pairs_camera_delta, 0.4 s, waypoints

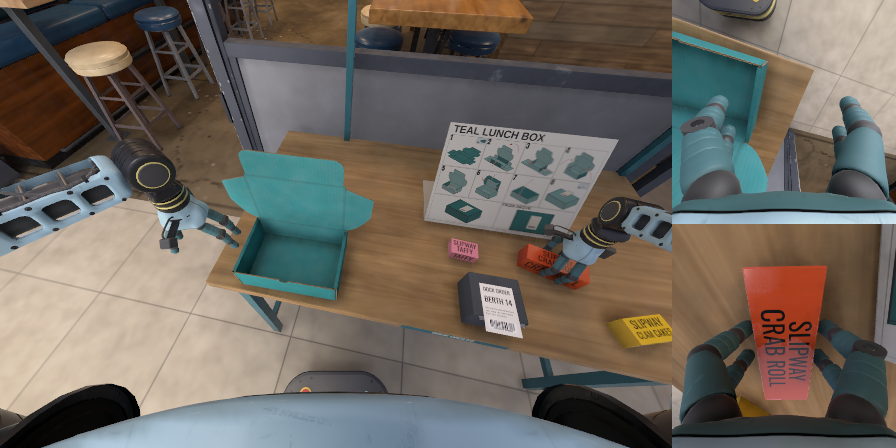R 603 113 677, 0 59 81, 50 -70 51, 64, tips 19 -38 131, 19 42 131, -19 39 131, -19 -43 131. L -302 36 563, 0 58 81, -100 8 -6, 112, tips 19 66 131, 19 -66 131, -19 -66 131, -19 66 131. Base. Head 0 54. Camera 1431, 0 -58 -81

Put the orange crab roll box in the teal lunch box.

R: position x=+0 y=+0 z=+0 rotation rx=+0.2 ry=-0.5 rz=-0.4 grip=-14 thumb thumb_x=+0 thumb_y=+8 thumb_z=+0 index index_x=+0 index_y=-7 index_z=+0 middle middle_x=+0 middle_y=-2 middle_z=+0 ring ring_x=+0 ring_y=+7 ring_z=+0 | L: position x=+1 y=+0 z=+0 rotation rx=+0.0 ry=+0.1 rz=+0.0 grip=-1 thumb thumb_x=+0 thumb_y=+0 thumb_z=+0 index index_x=+0 index_y=+0 index_z=+0 middle middle_x=+0 middle_y=+0 middle_z=+0 ring ring_x=+0 ring_y=+0 ring_z=+0 | base forward=+0 left=+0 turn_left=+0.0
